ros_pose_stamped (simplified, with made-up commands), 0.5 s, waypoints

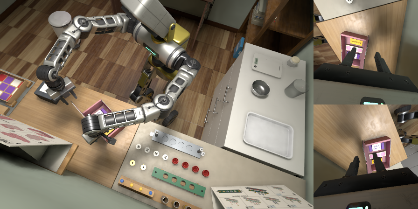R 579 -110 219, -1 10 -99, -100 3 1, 40. L 589 145 220, -2 -11 -99, 100 -3 -2, 55. Base. Camera 598 449 1057, -34 -25 -91, -69 72 6
right_pose: {position: {x: 0.5795, y: -0.1099, z: 0.2185}, orientation: {x: -0.695, y: 0.717, z: 0.041, w: 0.033}}
right_gripper: {position: 0.0404}
left_pose: {position: {x: 0.5889, y: 0.1446, z: 0.2198}, orientation: {x: 0.715, y: 0.697, z: -0.045, w: 0.030}}
left_gripper: {position: 0.0555}
base: {forward: 0.0000, left: 0.0000, turn_left: 0.000}

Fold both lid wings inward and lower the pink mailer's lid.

right_pose: {position: {x: 0.5780, y: -0.1038, z: 0.1616}, orientation: {x: -0.695, y: 0.717, z: 0.037, w: 0.035}}
right_gripper: {position: 0.0304}
left_pose: {position: {x: 0.5865, y: 0.1383, z: 0.1624}, orientation: {x: 0.715, y: 0.697, z: -0.041, w: 0.037}}
left_gripper: {position: 0.0305}
